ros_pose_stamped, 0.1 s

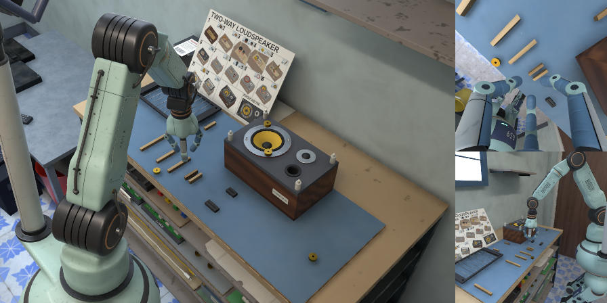R 379 197 117, 1 0 -100, 37 -93 0, 36, tips 0 -26 146, 22 13 146, -22 13 146. Base. Camera -233 -644 1115, 49 52 -70, 73 -68 0
pose: {position: {x: 0.3786, y: 0.1972, z: 0.1171}, orientation: {x: 0.983, y: 0.186, z: 0.002, w: 0.001}}
gripper: {position: 0.0356}
thumb: {thumb_x: 0.0000, thumb_y: -0.0257, thumb_z: 0.1461}
index: {index_x: 0.0224, index_y: 0.0132, index_z: 0.1462}
middle: {middle_x: -0.0222, middle_y: 0.0129, middle_z: 0.1464}
base: {forward: 0.0000, left: 0.0000, turn_left: 0.000}

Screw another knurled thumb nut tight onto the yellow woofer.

pose: {position: {x: 0.3493, y: 0.2319, z: 0.1032}, orientation: {x: 0.942, y: 0.335, z: 0.002, w: 0.000}}
gripper: {position: 0.0354}
thumb: {thumb_x: 0.0000, thumb_y: -0.0258, thumb_z: 0.1461}
index: {index_x: 0.0219, index_y: 0.0132, index_z: 0.1462}
middle: {middle_x: -0.0221, middle_y: 0.0130, middle_z: 0.1464}
